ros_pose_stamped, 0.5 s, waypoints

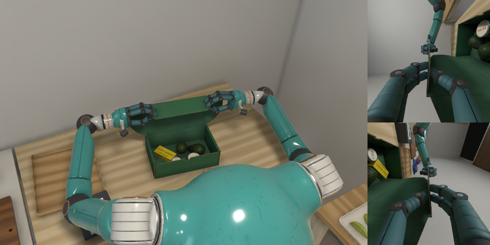R 524 -120 230, 0 100 1, -11 -1 99, 0, tips 0 -5 144, 12 8 146, -12 8 147. L 525 94 232, 0 -100 0, 12 0 -99, 0, tips 0 7 144, 12 -7 146, -12 -7 146. Base. Camera -389 269 1028, 71 -23 -67, -28 -96 3
right_pose: {position: {x: 0.5239, y: -0.1204, z: 0.2302}, orientation: {x: -0.036, y: 0.702, z: 0.710, w: 0.038}}
right_gripper: {position: 0.0000}
right_thumb: {thumb_x: 0.0000, thumb_y: -0.0055, thumb_z: 0.1443}
right_index: {index_x: 0.0115, index_y: 0.0078, index_z: 0.1458}
right_middle: {middle_x: -0.0115, middle_y: 0.0083, middle_z: 0.1466}
left_pose: {position: {x: 0.5249, y: 0.0944, z: 0.2317}, orientation: {x: 0.043, y: 0.705, z: -0.707, w: 0.041}}
left_gripper: {position: 0.0000}
left_thumb: {thumb_x: 0.0000, thumb_y: 0.0067, thumb_z: 0.1443}
left_index: {index_x: 0.0115, index_y: -0.0067, index_z: 0.1459}
left_middle: {middle_x: -0.0115, middle_y: -0.0071, middle_z: 0.1460}
base: {forward: 0.0000, left: 0.0000, turn_left: 0.000}

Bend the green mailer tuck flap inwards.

right_pose: {position: {x: 0.5239, y: -0.1204, z: 0.2282}, orientation: {x: -0.050, y: 0.703, z: 0.708, w: 0.052}}
right_thumb: {thumb_x: 0.0000, thumb_y: 0.0221, thumb_z: 0.1260}
right_index: {index_x: 0.0115, index_y: -0.0168, index_z: 0.1322}
right_middle: {middle_x: -0.0115, middle_y: -0.0178, middle_z: 0.1321}
left_pose: {position: {x: 0.5274, y: 0.0957, z: 0.2297}, orientation: {x: 0.057, y: 0.705, z: -0.705, w: 0.054}}
left_gripper: {position: 0.0003}
left_thumb: {thumb_x: 0.0000, thumb_y: -0.0210, thumb_z: 0.1247}
left_index: {index_x: 0.0115, index_y: 0.0159, index_z: 0.1326}
left_middle: {middle_x: -0.0115, middle_y: 0.0173, middle_z: 0.1324}
base: {forward: 0.0001, left: -0.0001, turn_left: 0.000}
